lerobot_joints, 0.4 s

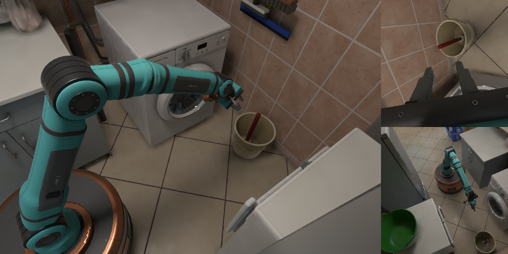R joints -64 25 95 -11 22 -83, 475 831 743, 33 52 -79, -29 -74 -61, 40. Camera 595 36 1554, -24 55 -80, 88 48 6
{"j1.pos": -64.4, "j2.pos": 25.0, "j3.pos": 95.2, "j4.pos": -10.6, "j5.pos": 22.1, "j6.pos": -83.5, "grip.pos": 36}

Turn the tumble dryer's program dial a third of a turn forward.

{"j1.pos": -63.1, "j2.pos": 27.0, "j3.pos": 93.5, "j4.pos": -50.9, "j5.pos": 32.2, "j6.pos": -55.3, "grip.pos": 36}
